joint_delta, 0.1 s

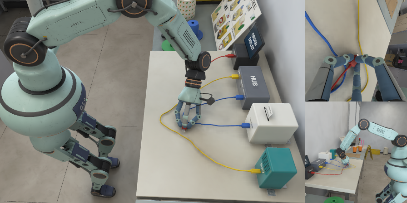R joints -8 57 85 131 -62 29, 490 -93 18, -17 -68 -71, -93 -13 35, 9, tips 0 -15 145, 5 3 141, -14 11 146. Torso joints 281. Base. Camera 434 -619 812, -7 63 -78, 100 5 -5

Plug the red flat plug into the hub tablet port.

R496488513491505497491t500506497i499500500m509489494 B500500500
